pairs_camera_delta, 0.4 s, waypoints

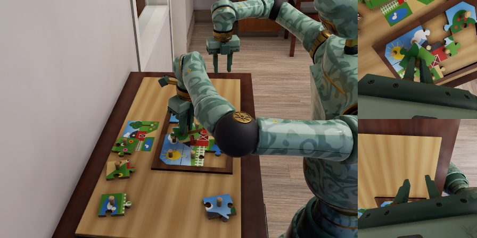R 161 -186 1359, 5 82 57, 99 -12 8, 38. L 21 25 1098, -4 77 64, 74 -41 53, 13. Base. Camera 1655, -5 -82 -57

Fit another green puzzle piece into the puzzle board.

R: position x=+0 y=+0 z=+0 rotation rx=-0.1 ry=+0.0 rz=+0.0 | L: position x=+42 y=-76 z=+110 rotation rx=+1.4 ry=+18.2 rz=+13.0 grip=-13 | base forward=+0 left=+0 turn_left=+0.0
